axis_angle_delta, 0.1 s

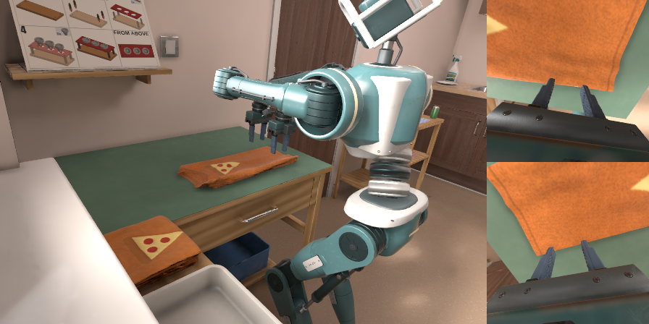R 519 -6 77, 0 1 -100, 4 100 1, 50. L 375 5 75, 1 2 -100, -5 -100 -2, 50. Base. Camera -426 892 516, 69 -61 -39, -64 -77 7

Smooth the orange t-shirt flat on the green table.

right position: 0.6 0.6 -0.1; rotation: 0.00 0.00 1.00 3.0
left position: 0.1 -0.8 -0.1; rotation: -0.22 -0.07 0.97 3.1
base: 0.0 0.0 0.0
